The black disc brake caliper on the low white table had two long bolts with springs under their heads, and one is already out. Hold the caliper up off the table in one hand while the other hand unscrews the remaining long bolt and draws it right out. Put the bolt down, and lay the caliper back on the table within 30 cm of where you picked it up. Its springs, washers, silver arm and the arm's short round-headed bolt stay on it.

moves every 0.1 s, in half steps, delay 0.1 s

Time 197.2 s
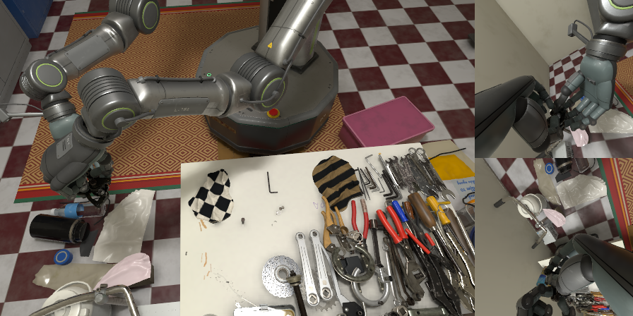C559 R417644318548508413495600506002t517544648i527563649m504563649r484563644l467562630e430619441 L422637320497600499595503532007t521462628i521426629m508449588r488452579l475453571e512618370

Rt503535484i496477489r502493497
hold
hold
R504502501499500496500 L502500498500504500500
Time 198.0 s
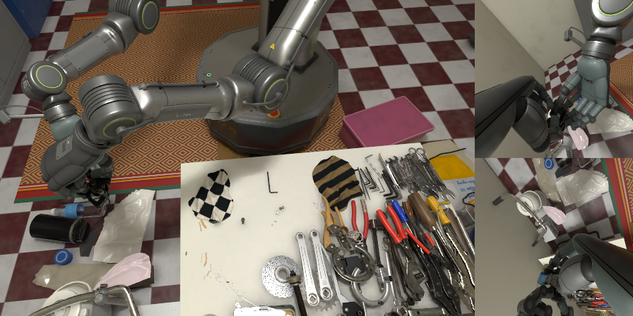C559 R418644318549502413500600503002t518544648i527563649m504563649r486563644l467562630e430620441 L422636319496600500597504524007t521462628i521426629m508449588r488452579l475454571e513618368

hold
R502500500
hold
hold
hold
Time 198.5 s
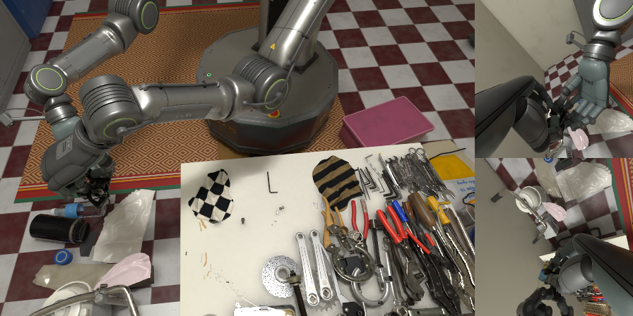C559 R418644318549500413503600501002t518544648i527563649m504563649r486563644l467562630e429620441 L422636319496600500597504524007t521462628i521426629m508449588r488452579l475454571e513618368

L502502500
L502504500t500499500i500501500
Lt500496500i501505500
hold
Rt503536483i496477488 Li500505500
Lt499498500i500505500
Lt499498500i500505500
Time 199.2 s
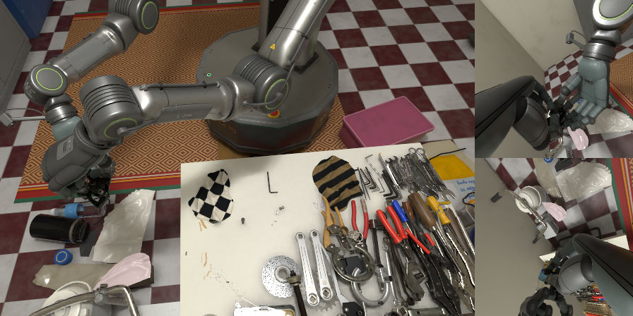C559 R418644318549500413503600501002t518544648i526563649m504563649r486562644l467562630e429620441 L422637319496600500597504524001t521458628i522431630m508449588r488452579l475454571e513618368

Lt499497500i500500499
Lt500496498i501505497m500499499r500500499l500500499
Lt501490494i502511493m500500496r500500496l500500497
Lt501485492i503516491l501500497
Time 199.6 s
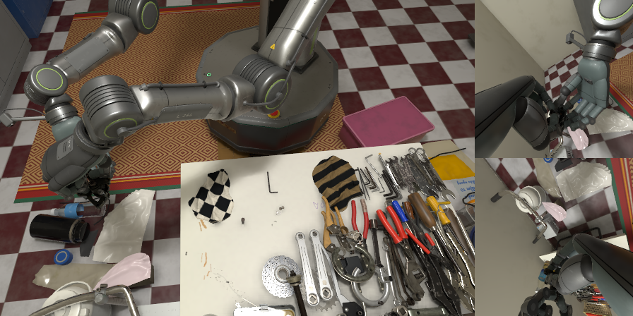C559 R418644318549500413503600501002t518544648i525563649m504563649r486562644l467562630e430620441 L422637320496600500597504524000t521457627i522433629m508448587r488452578l475454570e513618368

Lt501490495i502511494m500500496r500500496l501499497
Lt500496498i501506497m500500496r500500497l501499497
Li500505497m500500496r500500497l501499497
Lm500500496r500500497l500499497
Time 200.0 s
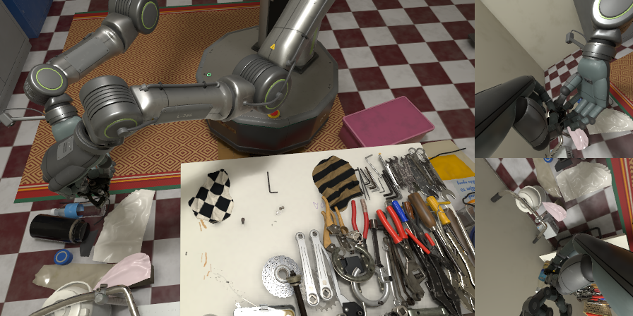C559 R418644318549500413503600501002t517544648i525563649m504563649r486562644l467562630e430620441 L422637319496600500597504524000t521456626i522434629m508448582r489452573l475453566e513618368

Lm500500496r500499497l500500497
Lm500500496r500499497l500500497
hold
Lm500499498r499499498l500499499
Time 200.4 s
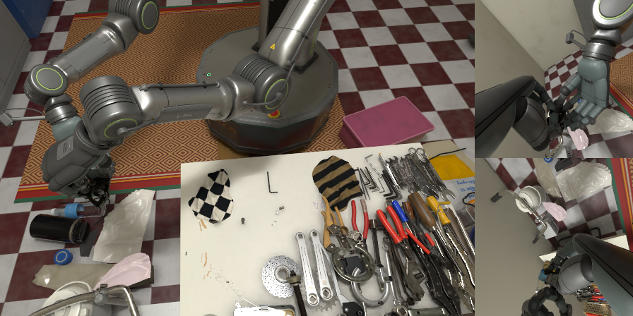C559 R418644318549500413503600501002t517544648i525563649m504563649r486562644l467562630e430620441 L422637320496600500597504524000t521457626i522434629m508448577r489452569l475452562e513618368

hold
L502500498
L502498498m500499499r500498499l500499499
hold
hold
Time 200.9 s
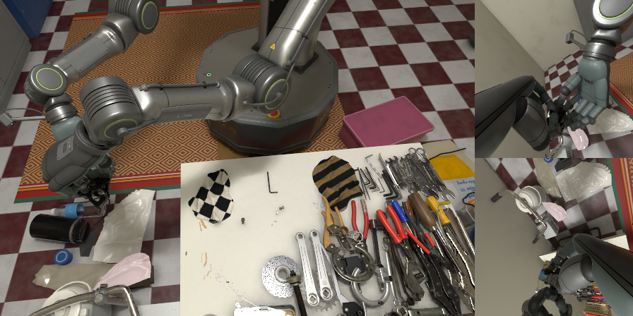C559 R418644318549500413503600501002t517544648i525563649m504563649r486562644l467562630e429620441 L422637319496600500597504524000t521457626i522434629m508447575r488450567l474451561e513618368

hold
L502500500500486500500
L502500500498470500500
L502500500498458500500
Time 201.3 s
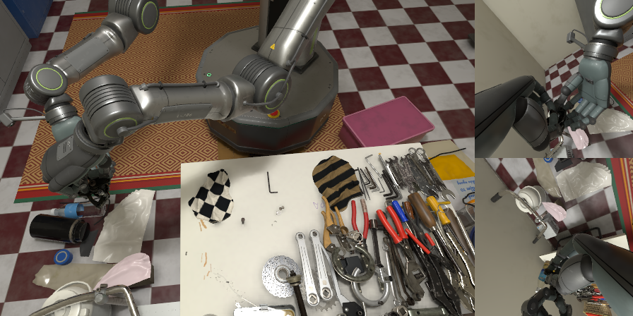C559 R418644318549500413503600501002t517543648i525563649m504563648r486561644l467562630e429620441 L422637319496600500596504527000t521457627i522434629m508446574r488449567l474450560e513618368

L502500500498454500500t501494498i501507497
L504500501500454500500t502493497i502508496
Rr500495498 L504500501500452500500t502491496i502509495
L504500501498452500500t502489495i502511493
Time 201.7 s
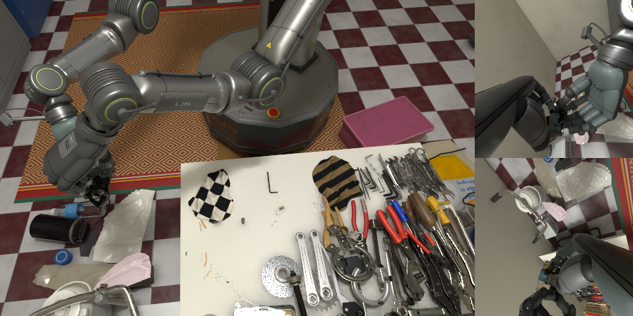C559 R418644318549500413503600501002t517543648i525563649m504563648r485561644l467562630e429620441 L423637319496600498585504553000t521457627i523434629m508446574r488449567l474450560e511621375

L502500500498454500500t502490496i501510494r499499499
L502500500498466500500t502493497i502507496
Lt502494498
Lt502495498i501505497
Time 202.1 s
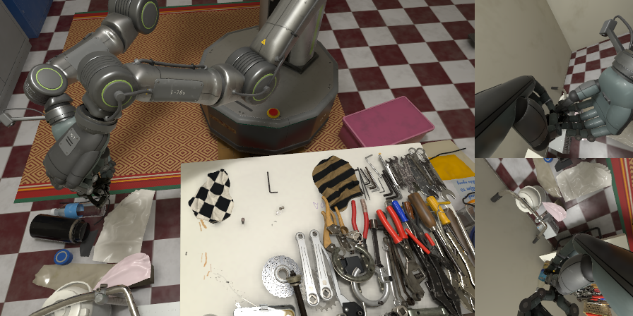C559 R418644318549500413503600501002t517543648i525563649m504563648r485561644l467562630e429620441 L423637319497600497573505569000t521457627i523434629m508446574r488449566l474450560e508622379

L502500500
hold
hold
L502500500500486500500
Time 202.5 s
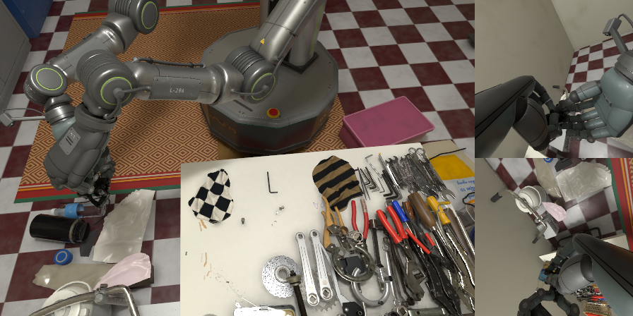C559 R418644318549500413503600501002t517543648i525563649m504563648r485561644l467562630e429620441 L423637319497600497572505570000t521457627i522434629m508446574r488448566l474450560e508622380

L502500500500474500500
L502500502500462500500
L502500502500458500500
L502500500498456500500
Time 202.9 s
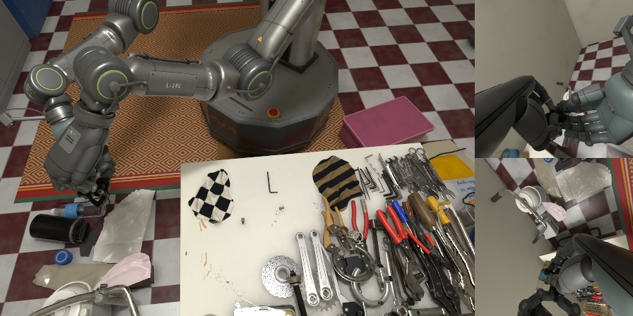C559 R418644318549500413503600501001t517544648i525563649m504563648r485561644l467562630e429620441 L423637319497600497562504579000t521457627i522434629m508446574r488448566l474450560e506622382

L502500502498456500500
L502500500498454498500t501493497i501507496
L502500502498456500500t501495498i501505497
L502500500498468500500i501506497
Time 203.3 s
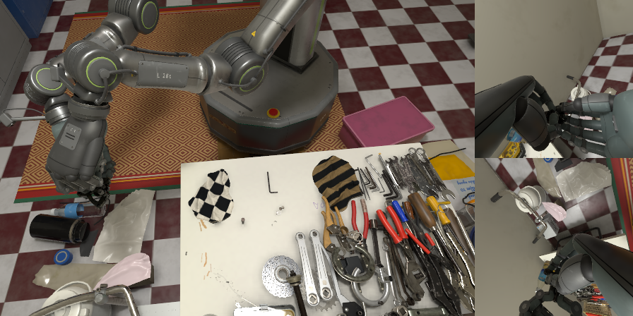C559 R418644318549500413503600501001t518544648i525563649m504563648r485561644l467562630e429620441 L423637319499600496538504592000t521457627i522434629m508446574r488448566l474450560e501620387

L502500500
Li501505497
hold
hold
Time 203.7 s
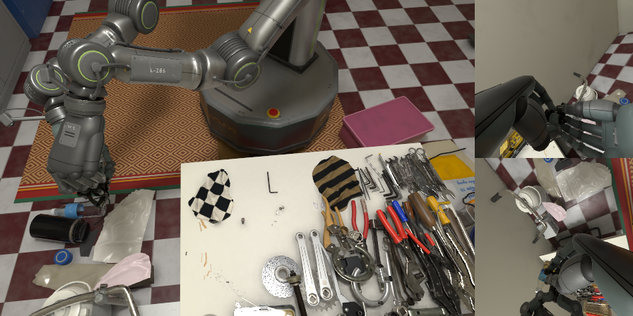C559 R418644318549500413503600501001t518544648i525563649m504563648r485561644l467562630e429620441 L423637319499600495531505595000t521457627i522434629m508446574r488448566l474450560e499620388

hold
L502498500
hold
L500496500
hold
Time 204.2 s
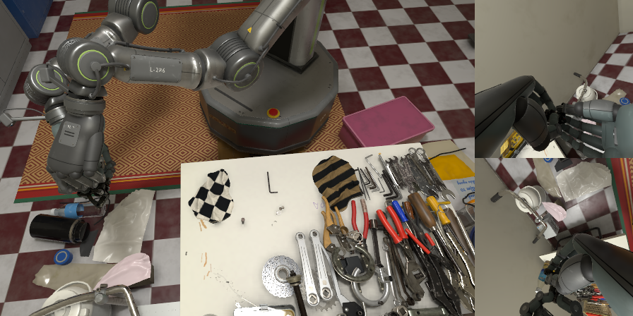C559 R418644318549500413503600501001t517544648i525563649m504563648r485561644l467562630e429620441 L423636319499600495531505595000t521457627i522434629m508446574r488448566l474450560e499620388

hold
L502498500
hold
hold
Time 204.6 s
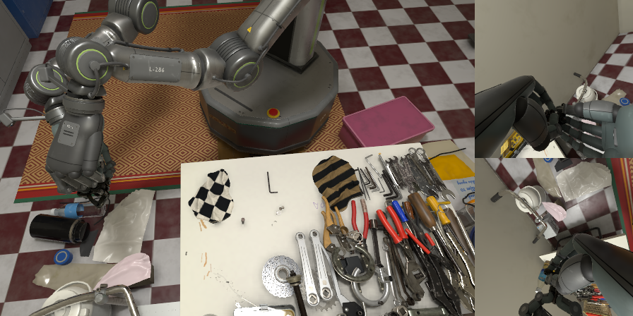C559 R418644318549499413503600501001t517544648i525563649m504563648r485561644l467562630e429620441 L423636319499600495531505595000t521457627i522434629m508446574r488448566l474450560e499619388

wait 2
L502498500
Rt502537482 L502496500
L502494500
L502492498
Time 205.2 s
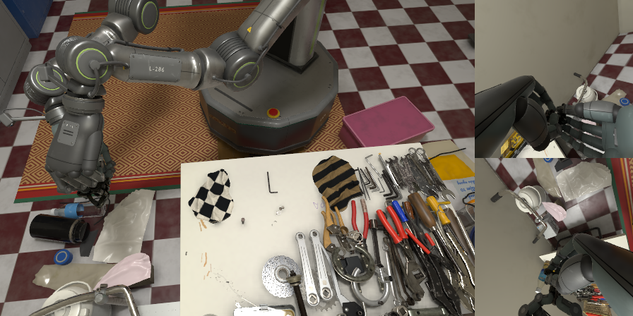C559 R418644318549499413503600501001t517544648i525563649m504563648r485561644l467562630e429620441 L423635319499600495531505595000t521457627i522434629m508446574r488448566l474450560e499619388

L502492498
L502490500t501494498i501507497
L502490500502500500500
L502490500
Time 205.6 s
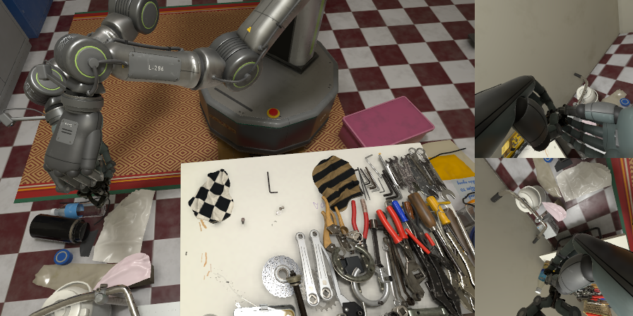C559 R418644318549499413503600501001t517544648i525563649m504563648r485561644l467562630e429620441 L423634319499600495531505595000t521457627i522434629m508446574r488448566l474450560e499619387

hold
L500496500500500500500
hold
hold
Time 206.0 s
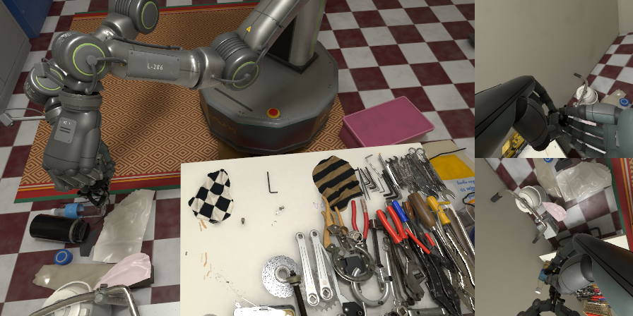C559 R418644318549499413503600501001t517544648i525563649m504563648r485561644l467562630e429620441 L423633319499600496531505595000t521457627i522435629m508446574r488448566l474450560e498618386

hold
L502498500i501506497
L502494500t501495498i501505497
L502490500i501505498
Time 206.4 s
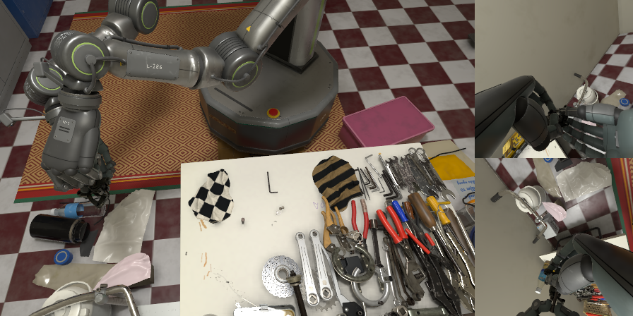C559 R418644318549499413503600501001t517544648i525563649m504563648r485561644l467562630e429620441 L423633319499600495531505595000t521457627i522435629m508446574r488448566l474450560e498618386

L502486500t501496499i501504498
L502482500
L502478498
L504468499
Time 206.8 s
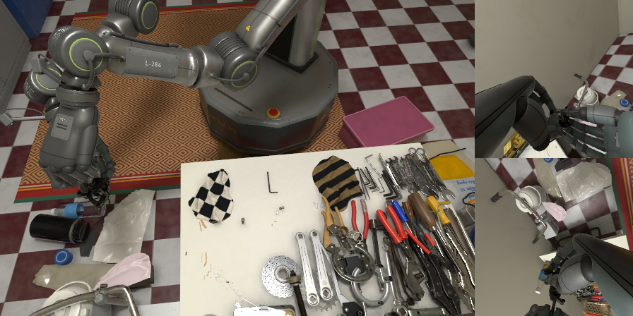C559 R418644318549499413503600501001t517544648i525563649m504563648r485561644l467562630e429620441 L423630319499600495531505595000t522457628i522434630m508446574r488448566l474450560e498617386

L508460497
L522460489
L537466481
L557478467
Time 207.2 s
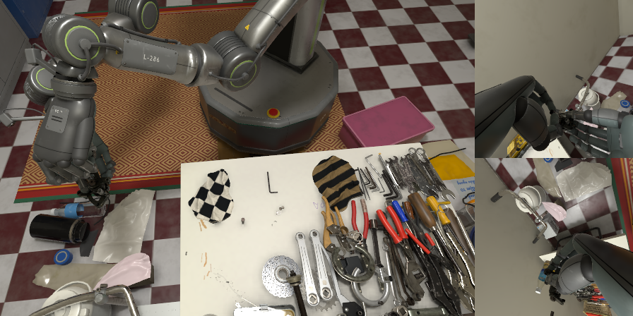C559 R418644318549499413503600501001t517544648i525563649m504563648r485561644l467562630e429620441 L424625318499600495531505595000t522457628i522434630m508446574r488448566l474450560e497616384

L572490459
L587506451500500498500
L598522448499500494500
L606540450497500492500
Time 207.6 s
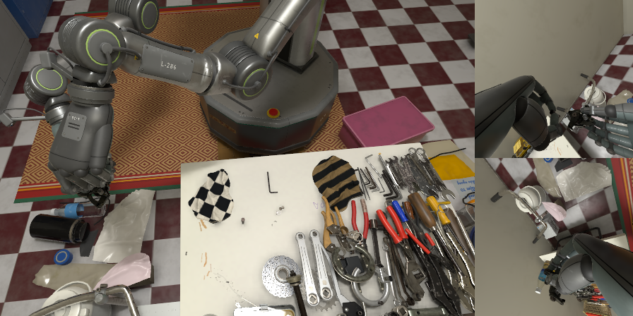C559 R418644318549499413503600501001t517544648i525563649m504563648r485561644l467562630e429620441 L438624311500600495531505595000t522457628i522434630m508446574r488448566l474450560e506619377

L607554452498500488500
L607572454496500483500i500503498
L607584456494500481500
L607592456493500479500
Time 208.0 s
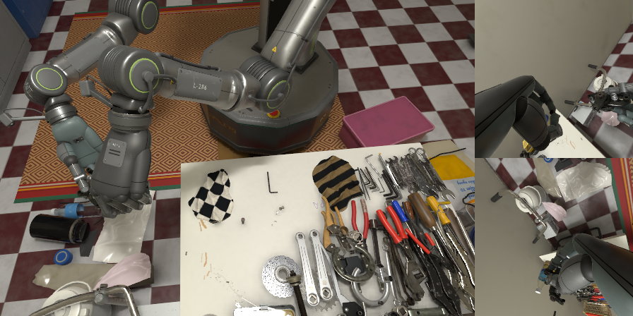C559 R418644318549499413503600501001t517544648i525563649m504563648r485561644l467562630e429620441 L454633303508599493531504595000t522457628i522434630m508446574r488448566l474450560e518626374

L609596458493500479500t501495498i501505498
L609598458493500479500t501494497i501506497
L609598458493500477500t501493497i501507497
L609598458493500477500t501492497i501508496
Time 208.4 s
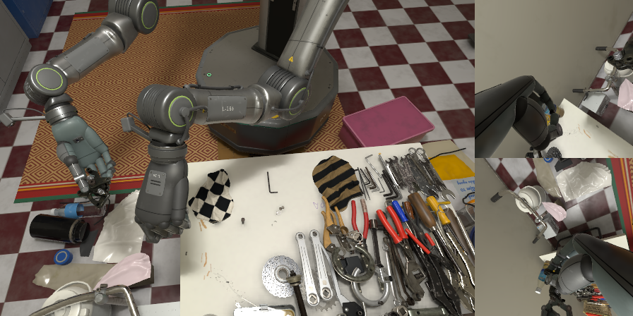C559 R418644318549499413503600501001t517544648i525563649m504563648r485561644l467562630e429620441 L472648297519598490532504595000t522457627i522434630m508446574r488448566l474450560e530633375

L608598460493500477500t501492496
L608600460493500479500t501491496i502509495
L604600461493500479500
L594600464492500481500
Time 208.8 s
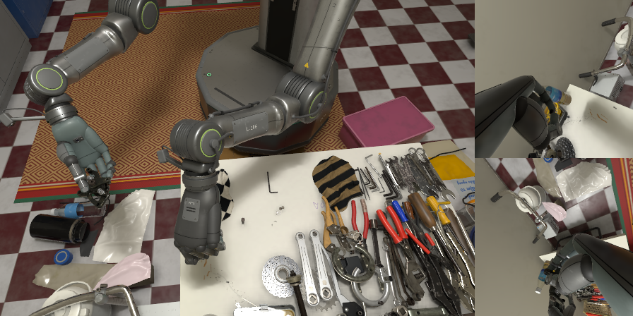C559 R418644318549499413503600501001t517544648i525563649m504563648r485561644l467562630e429620441 L487662291530595487532503595000t522456627i522434630m508446574r488448566l474450560e539637376

L581600470494502481500
L564600476494500483500
L547598484494500485500
L527598492494500487500
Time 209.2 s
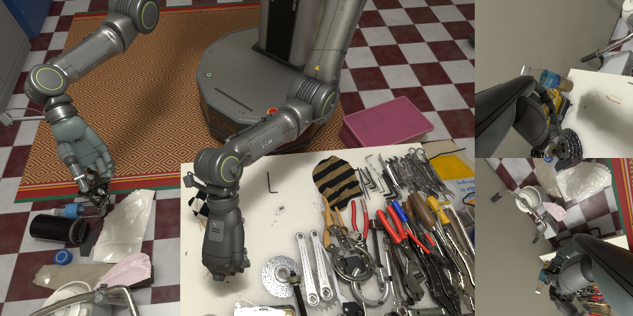C559 R418644318549500413503600501001t517544648i525563649m504563648r485561644l467562630e429620441 L499677286539591484533502594000t522456627i523434630m508446574r488448566l474450560e547640378

L512598498495500489500
L504598501495500491500
L502592502495500491500
L500568502
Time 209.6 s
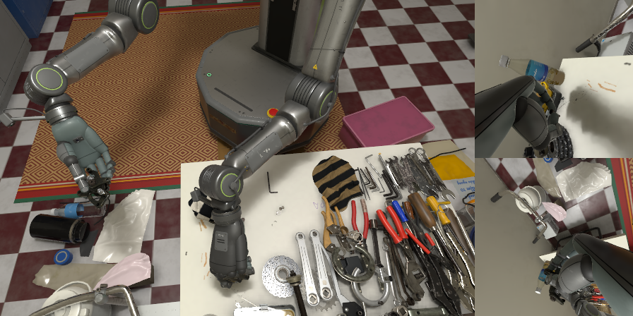C559 R418644318549500413503600501001t517544648i525563649m504563648r485561644l467562630e429620441 L502692285545587482533502595000t522456627i523434630m508446574r488448566l474450560e547641380

hold
hold
Lt501495498i501506497
Lt501498499i500504498
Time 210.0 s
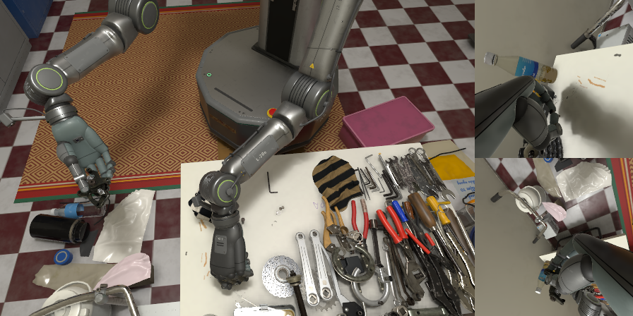C559 R418644318549499413503600501001t517544648i525563649m504563648r485561644l467562630e429620441 L502698285547586481533503594000t522456627i523434630m508446574r488448566l474450560e544641381

hold
hold
Lt500496499
L500502500
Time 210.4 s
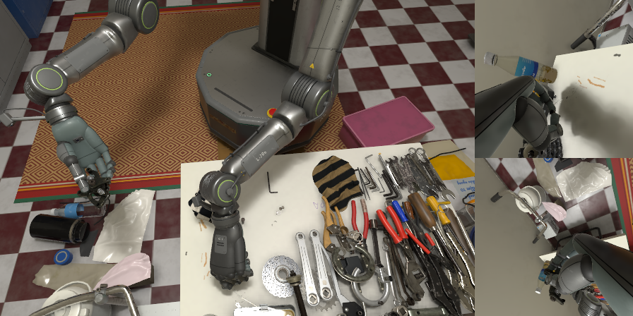C559 R418644318549499413503600501001t517544648i525563649m504563648r485561644l467562630e429620441 L502698285547586481533503594000t522458628i522434630m508446574r488448566l474450560e544641381

L498502498
hold
hold
L500502500
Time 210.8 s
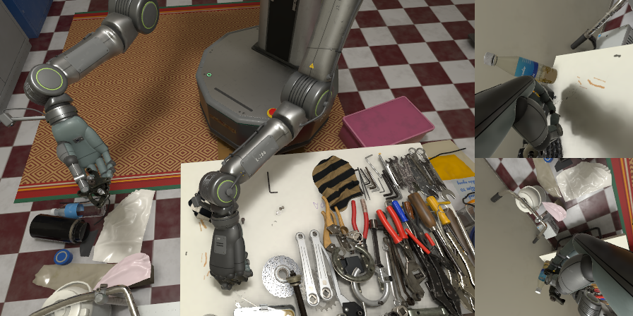C559 R418644318549499413503600501001t517544648i525563649m504563648r485561644l467562630e429620441 L502698285547586481533503594000t522458628i522434630m508446574r488448566l474450560e544641381

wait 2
L502512500500502502500
L502520498
L502526498
L500524500500500502500
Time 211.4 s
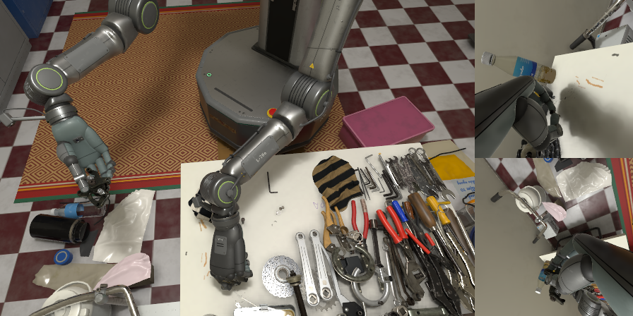C559 R418644318549499413503600501001t517544648i525563649m504563648r485561644l467562630e429620441 L502701285546586481534503594000t522458628i522434630m508446574r488448566l474450560e544641381

L494520501
L492516503
L489514505500500502500
L489512505501500504500
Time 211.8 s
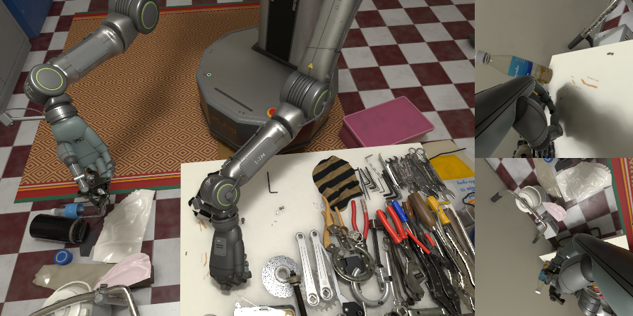C559 R418644318549499413503600501001t517544648i525563649m504563648r485561644l467562630e429620441 L501703285546587481533504594000t522458628i522434630m508446574r488448566l474450560e543641381

L491514505501500506500
L494512503503500506500
L496512501503502508500
L498512502503502510500
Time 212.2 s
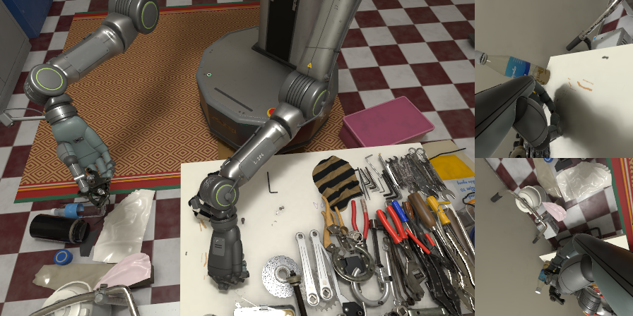C559 R418644318549499413503600501001t517544648i525563649m504563648r485561644l467562630e429620441 L499705286543588482533503594000t522458628i522434630m508446574r488448566l474450560e543641381

L498510500503500510500
L498508500503500508500
L498506500
hold
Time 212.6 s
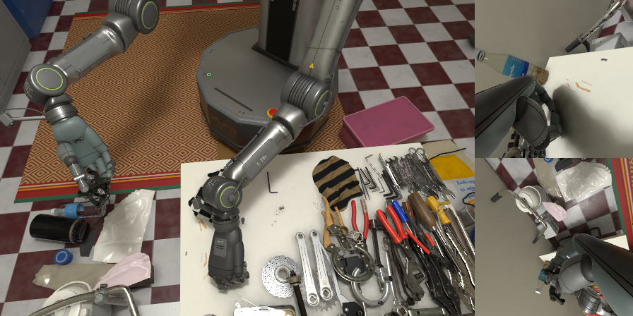C559 R418644318549499413503600501001t517544648i525563649m504563648r485561644l467562630e429620441 L499706286539590483534504594000t522457628i522434630m508446574r488448566l474450560e544641381

hold
Lt501495498
Lt501494497i501505497
Lt501493497i501506497
Lt501494498i501505498
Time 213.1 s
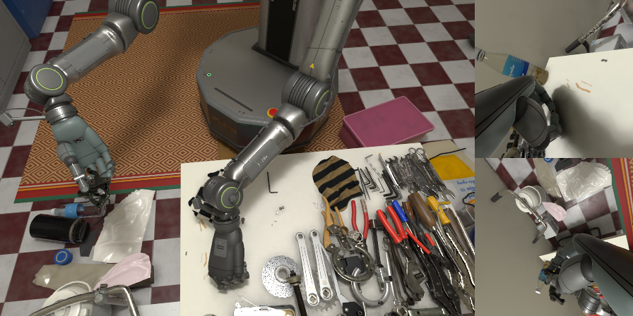C559 R418644318549499413503600501001t517544648i525563649m504563648r485561644l467562630e429620441 L499706286538591483534504594000t522457627i522435629m508446574r488448566l474450560e544641381

Lt500498500i500502500
Lt500501500i500499500
Rt502538481m501491495 Lt500501500
Lt500501500i500499500
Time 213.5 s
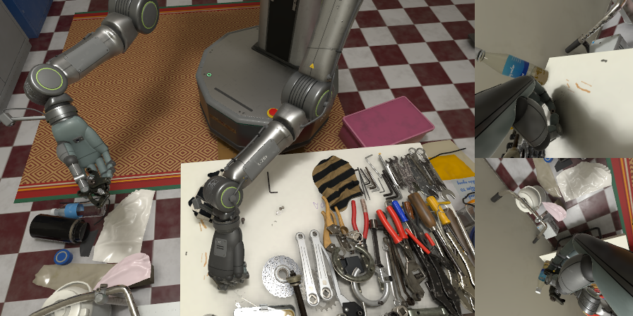C559 R418644318549499413503600501001t517544648i525563649m504563648r485561644l467562630e429620441 L499706286538591483534504594000t522458628i522434630m508446574r488448566l474450560e544641381

Lt500502500i500499500
Lt500504500i499497500
Lt500508500i499490500m500501504r500502503l501502502
Lt500509501i499489501m500501507r500501504l500501504
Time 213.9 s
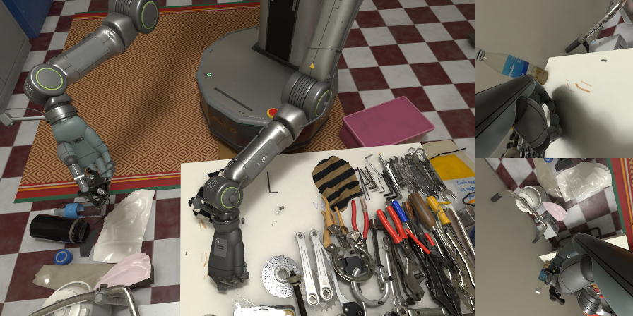C559 R418644318549499413503600501001t517544648i525563649m504563648r485561644l467562630e429620441 L499706286538591483534503594002t521460627i522433629m508446574r488448566l474450560e544641381

Lt500508501i499490500m500500507r500502508l501502507
L502500500t499505502i499494501m499500507
L502488500t500498501i500501500m499501508r500502507l501501506
L500470500t500497500i501505499m500501504r500501503
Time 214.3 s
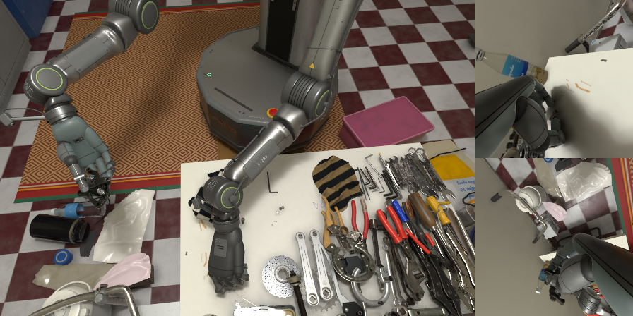C559 R418644318549499413503600501001t517544648i525563649m504563648r485561644l467562630e429620441 L499706286538591483534503594017t521468628i520420630m507448584r488451575l475453568e544641381

L496442503t500493497i501508497m500500498r500500499l500500499
L491416507t500491496i501510496m500500496r500500496l501500497
L484396514t500502501i500499502m500500502r500500502l500500501
L477390519t500505502i499497502
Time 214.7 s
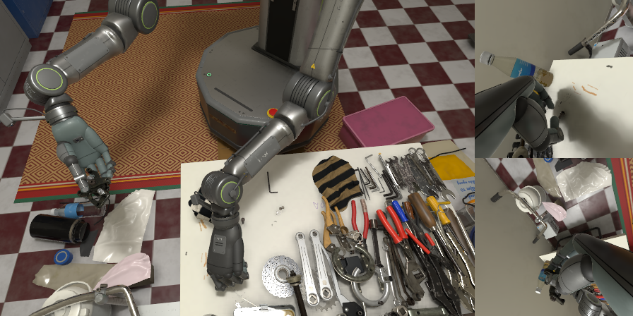C559 R418644318549499413503600501001t517544648i525563649m504563648r485561644l467562630e429620441 L498699286538591483534504594005t521461626i522428627m507448584r488452575l475453568e546642382

L481418518t500504502i499495502m500500503r500500503l500500502
L489452511t500500501m500500501l501500501
L497482506
hold
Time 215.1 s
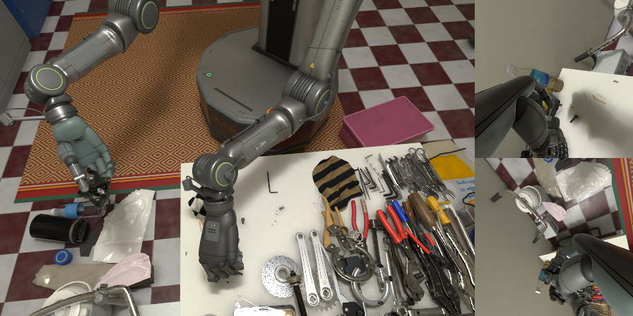C559 R418644318549499413503600501001t517544648i525563649m504563648r485562644l467562630e429620441 L495684289538591483534504594011t521465628i521424629m507449588r488452578l475453571e545642382

hold
hold
Li500500501
Lt500503505i499495507m500499505
Lt500514515i499482517m499497524
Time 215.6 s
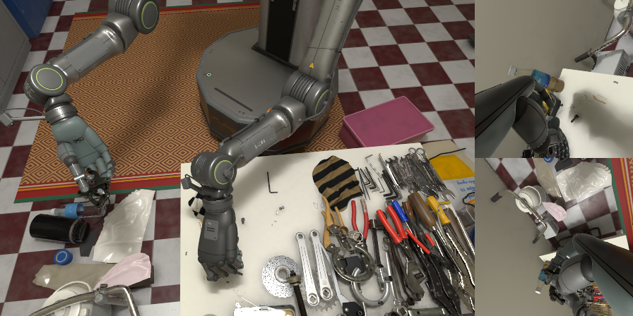C559 R418644318549499413503600501001t517544648i525563649m504563648r485561644l467562630e429620441 L495684289539591483534503594011t521465628i521423630m507449588r488452578l475453571e544642382

Lt501532519i501466518m498473549
Lt499539513i507465510m499437552
Lt499531504i507478502m501441532
Lt497516498i506492499m502463508
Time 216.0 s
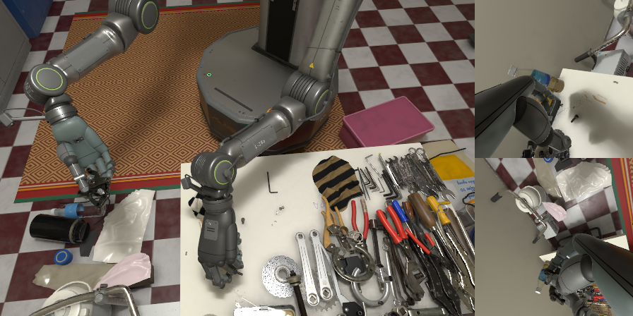C559 R418644318549499413503600501001t517544648i525563649m504563648r485562644l467562630e429620441 L495684289539591483534503594091t520503649i524384650m506404647r488452578l475453571e544642382

Lt498506498i503495498m501482499
Lm501490499
Lt500497501i500499500m500501500
L496490503t500492501i500507501m500509500
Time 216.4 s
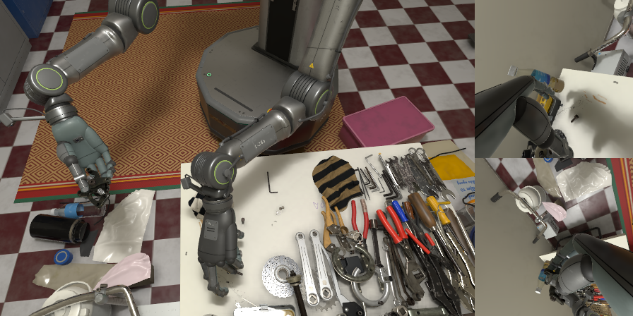C559 R418644318549499413503600501001t517544648i525563649m504563648r485561644l467562630e429620441 L495684289539591483534503594114t518512647i528377648m507377649r488452578l475453571e544642382

L487472510t500489501i500511501m500512500
L474450517503504504500t500489500i500511500m500511500
L461432521505508509500t500490500i500509500m500510500
L455422522509512511500t500490500i500509500m500505500
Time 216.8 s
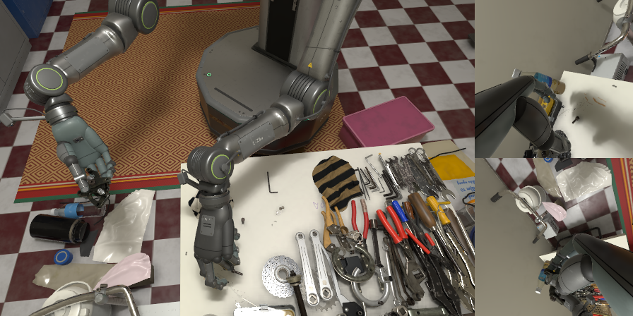C559 R418644318549499413503600501001t517544648i525563649m504563648r485562644l467562630e429620441 L492678291537591483535503594088t518498648i528391649m507393649r488452578l475453571e543641382

L448416523508512513500t500495500i500505500m500505500
L444410523510514515500t500496500i500504500m500505500
L440404524512516518500t500501500i501500500m500501500
L434400524513518520500t500495500i500503500m500502500r500500499l500500499
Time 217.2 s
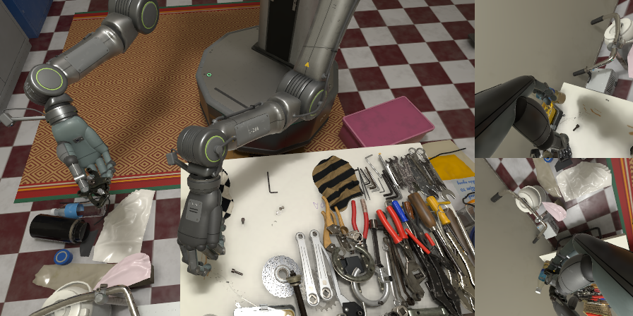C559 R418644318549499413503600501001t517544648i525563649m504563648r485562644l467562630e429620441 L484666294529594485541502591076t518492648i528397649m507398649r488452578l475453571e541640381

L432400523513518520500t500499500i500502500r501500500l500500501
L429402521514518518500t500499500i500501500r500500501l500500501
L427402520514518518500t500492500i500504500m500505500r500500498l500500499
L423404520514516516500t500499500i500501500m501500500r499500500l500500499
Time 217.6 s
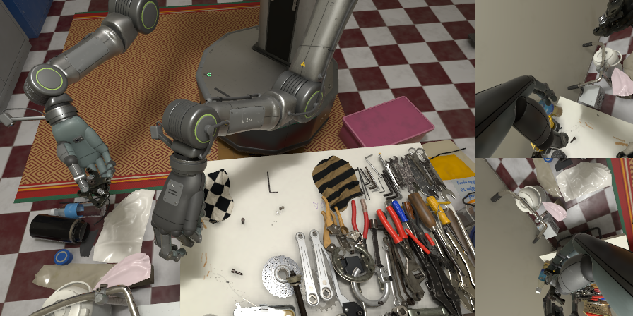C559 R418644318549499413503600501001t517544648i525563649m504563648r485562644l467562630e429620441 L472651298518598489549501587073t518490648i528399649m507400649r488452579l475454571e536635375

L421408520514514516500m500499500
L417412517514514514500r500500501l500500501
L415414517512512514500
L415418517513512512500
